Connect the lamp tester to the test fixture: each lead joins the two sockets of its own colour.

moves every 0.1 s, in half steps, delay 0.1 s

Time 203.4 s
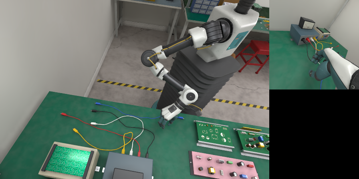C552 R560690340498598478411488457028t515525624i524569625m506568625r490540566l479539560e531631419

R547508546502460498500
R547512536502458498500
R546514532502458498500
R546516532501458496500
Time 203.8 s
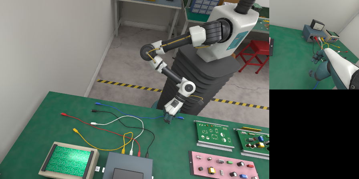C552 R569692348505598480426490433028t515525624i524569625m506568625r490540566l479539560e531630431

R544516533501460496500
R544516533501460496500
R546516532502460498500
R546516532502458498500
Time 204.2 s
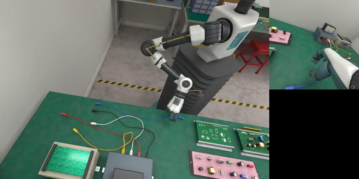C552 R578695354512598483446492416028t515525624i524569625m506568625r490540566l479539560e533629441

R546516532501458496500
R546516530501458496500
R544518529501460496500
R537520524502466498500
